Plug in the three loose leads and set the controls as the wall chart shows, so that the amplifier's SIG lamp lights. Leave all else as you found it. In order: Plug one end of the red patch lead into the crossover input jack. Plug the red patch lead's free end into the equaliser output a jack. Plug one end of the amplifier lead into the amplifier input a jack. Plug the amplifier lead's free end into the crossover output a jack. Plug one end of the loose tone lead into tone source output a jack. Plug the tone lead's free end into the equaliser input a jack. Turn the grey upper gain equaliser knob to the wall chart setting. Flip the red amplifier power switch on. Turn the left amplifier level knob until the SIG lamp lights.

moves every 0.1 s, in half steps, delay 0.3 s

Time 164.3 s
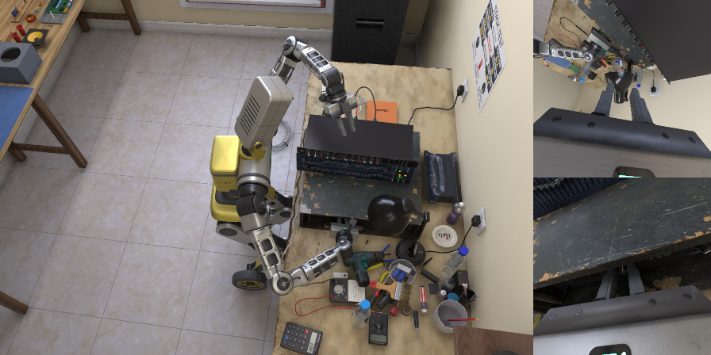C558 R556947470502546589596524485019e492913389 L557848508530577444588500548029e510828600

R499502504505504542500
R500502502501502527510
R500500502500502512509
R500498500
R500500498499500492500
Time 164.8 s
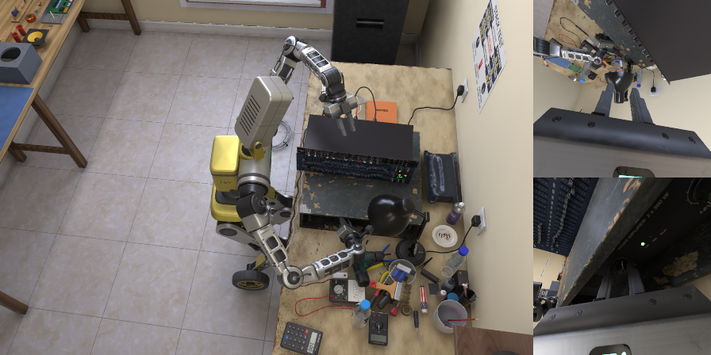C558 R556947470483536592570570485021e499915394 L557848508530577444588500548029e510828600

R502500500498498479500
R500500500497498461500e483490483
R500500500496498446500
R500500500491496435500
R500502500491496427500
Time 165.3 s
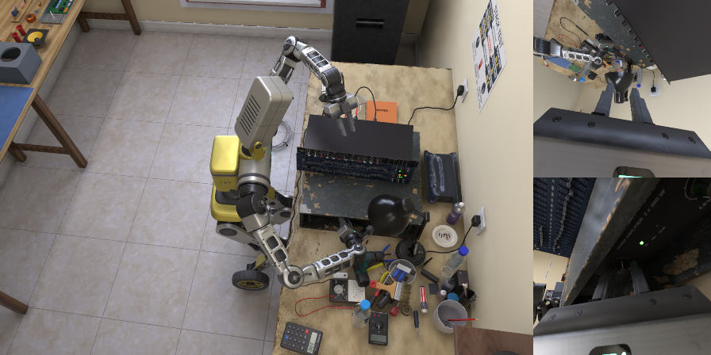C558 R556947470486538591575564485028e497914393 L557848508530577444588500548029e510828600

R500500500492496423500
R500500500489496425500
R500500500489496427500
R500500500489494427500
R500500500489494427500
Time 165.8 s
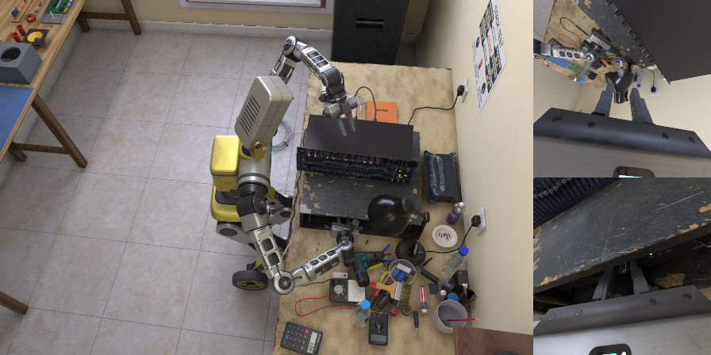C558 R555947470511547588599504485028e486912386 L557848508530577444588500548029e510828600

R500498500488496431500
R500500500494498456500
hold
hold
R500500500
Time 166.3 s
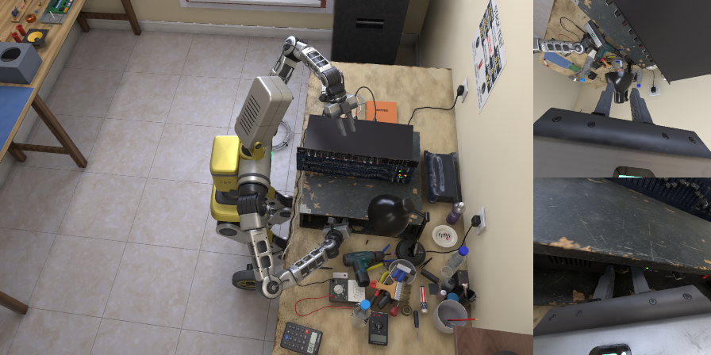C558 R555947470537540584581442492028e476913384 L557848508530577444588500548029e510828600

R498500500499500496500
R500500500494498477500
R500500500491498458500
R500500502493498460500
R500500502496498475484
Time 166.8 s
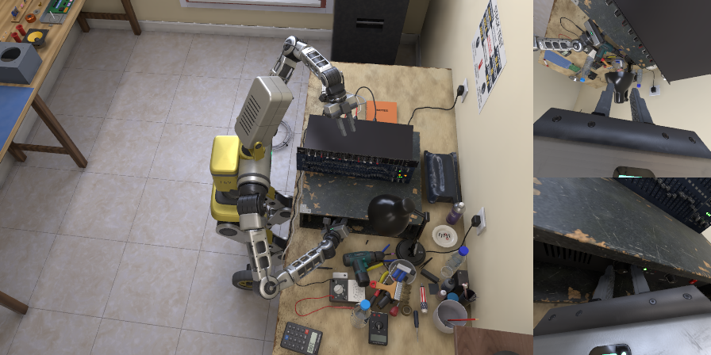C558 R556947470540538583575434494028e474914385 L557848508530577444588500548029e510828600

R502500500498500487500
hold
hold
R500502500500500502500
R500502500502500511500
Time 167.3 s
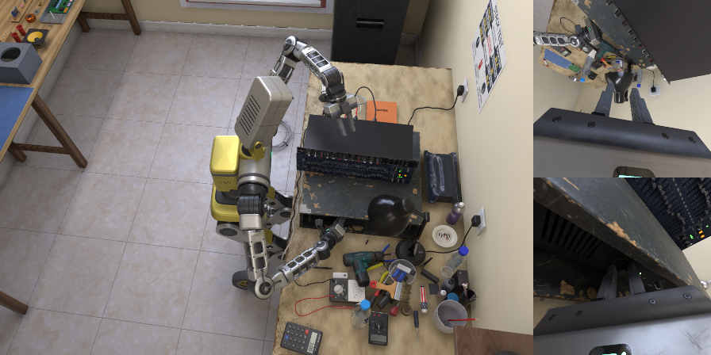C558 R555947470547531582559419497019e470917386 L557848508530577444588500548029e510828600

R500502500502500521490
R502502500505502538500
R502502500509504552500
R502502500512504565500
R500502502513504574500
R500504502513506576500
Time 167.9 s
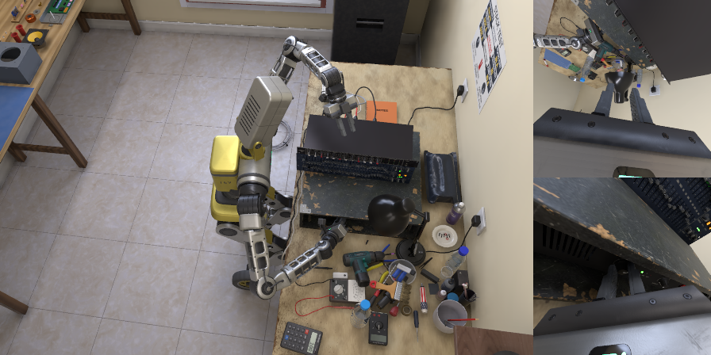C558 R555947470540538583574433494019e475914385 L557848508530577444588500548029e510828600

R500504502511506575500
R500504502511506575500
R499504504509506575500
R499502504509506575500
R500502502509506575500
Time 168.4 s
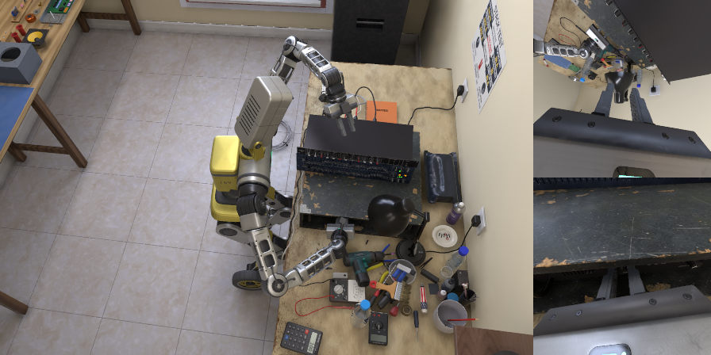C558 R556947470514547587599496486019e487913387 L557848508530577444588500548029e510828600

R500502502508504569500
R498502502505504560500
R498502502502504543500
R500500502503502527510
R498502502502500513509
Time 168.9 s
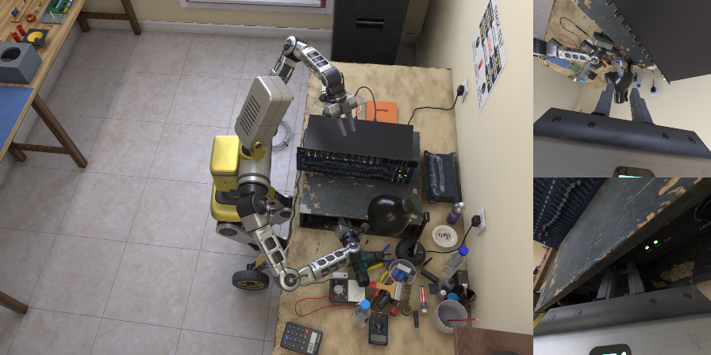C558 R556947470488539591579559485019e497914393 L557848508530577444588500548029e510828600

R500498500
R501496494
R504496489
R504494480499500494500
R503488474499500486500e491482482
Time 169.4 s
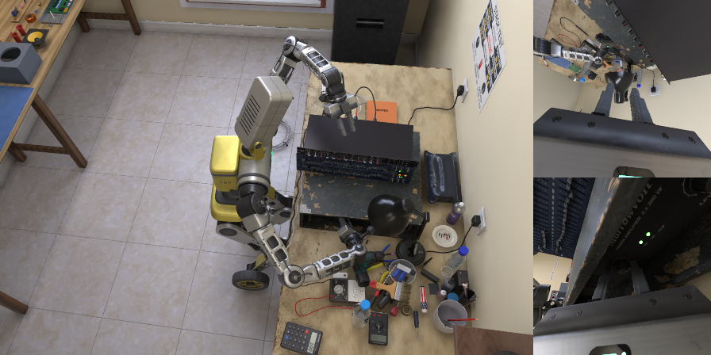C558 R555947470482535592568572485028e499915394 L557848508530577444588500548029e510828600

R501486472497498471500
R499486473495498460500
R498486475494498456500
R498488477496498457500
R499490484498498467500
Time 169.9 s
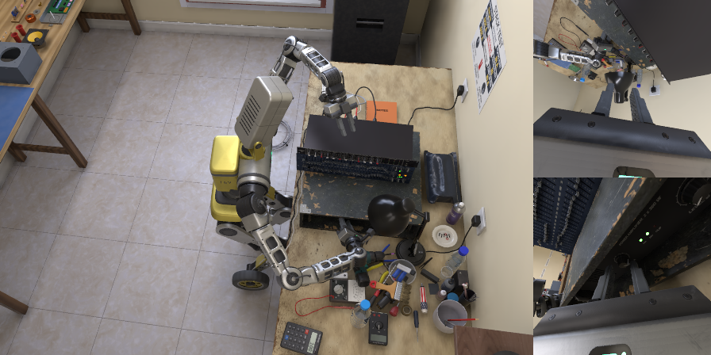C558 R556944464488539591578560485028e495911389 L557848508530577444588500548029e510828600

R499494492498498479500
hold
R500500498500500498500
hold
R500500500500500500500
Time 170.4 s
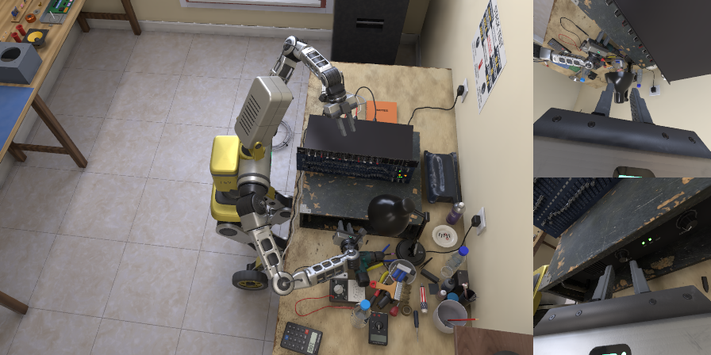C558 R556941460499545589593534484028e489908385 L557848508530577444588500548029e510828600

hold
hold
R495490493500500500522
R488478486
R482464476
R479456472
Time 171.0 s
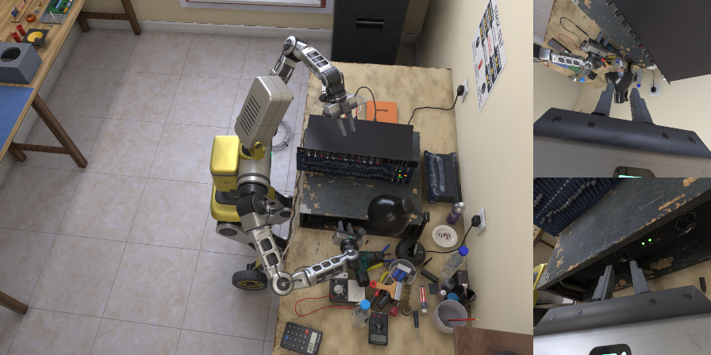C558 R556941459499545589593533484028e489908385 L557848508530577444588500548029e510828600

R479452470
R479454470
R482462476
R487474483
R493488493
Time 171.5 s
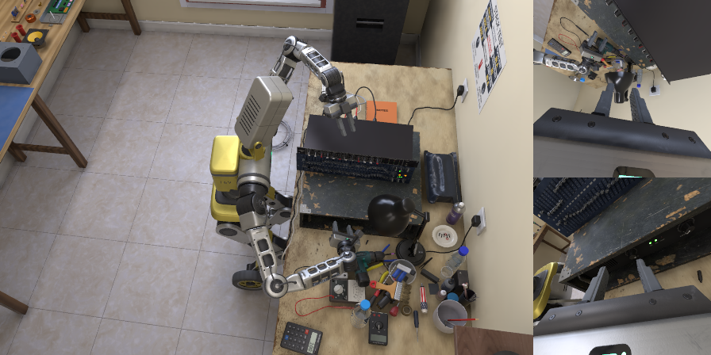C558 R551930452499545589593533484050e482900380 L557848508530577444588500548029e510828600

R498496498
hold
hold
hold
hold
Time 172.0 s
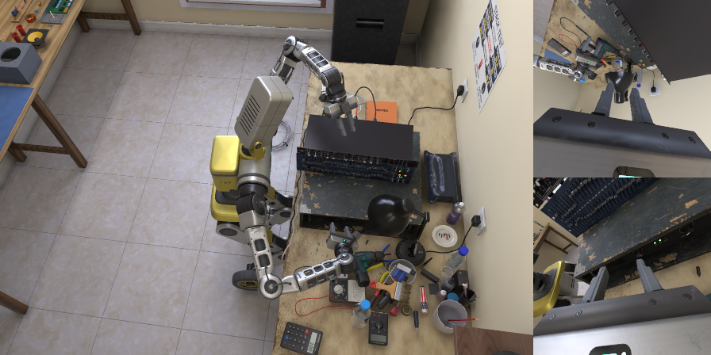C558 R548926449499545589593533484050e480897378 L557848508530577444588500548029e510828600

hold
hold
hold
hold
hold
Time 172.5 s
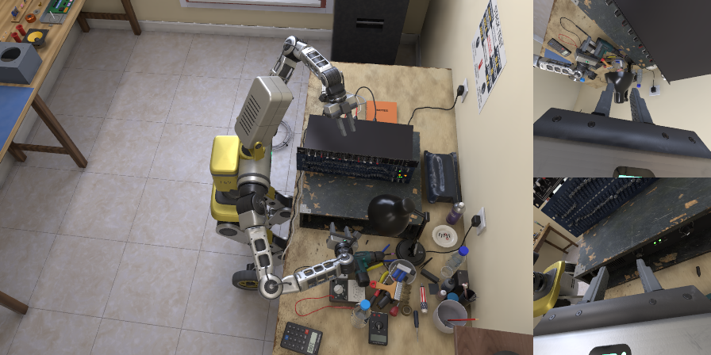C558 R548926449499545589593533484050e480897378 L557848508530577444588500548029e510828600

hold
hold
hold
hold
hold
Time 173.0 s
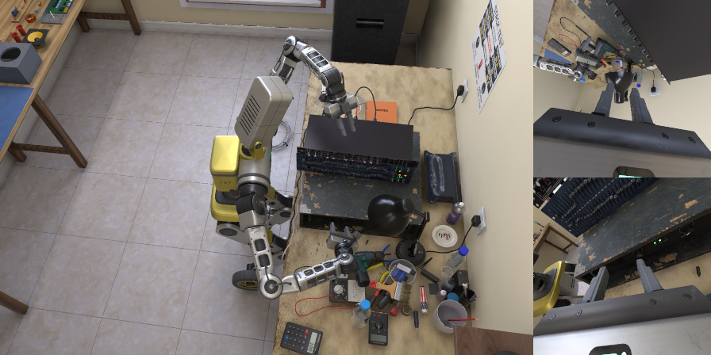C558 R548926449499545589593533484050e480897378 L557848508530577444588500548029e510828600

done
